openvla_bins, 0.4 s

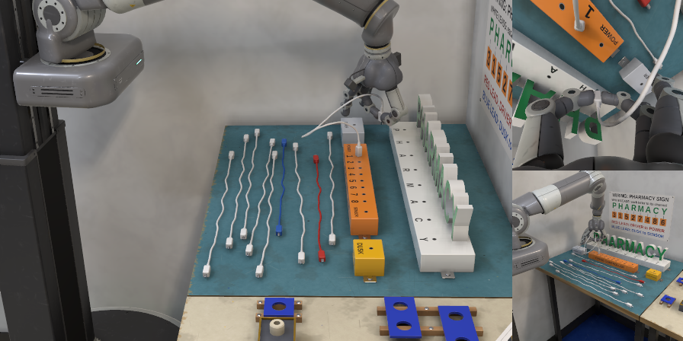R 298 -124 1969, 13 80 58, -58 -41 70, 6, tips 0 -16 157, 30 95 176, 0 14 159, -30 95 176. Base. Camera 1660, -3 -90 -44

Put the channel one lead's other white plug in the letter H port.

163 134 129 119 184 173 0 128 128 128 128 128 128 128 128 128 128 128 128 128 128 128
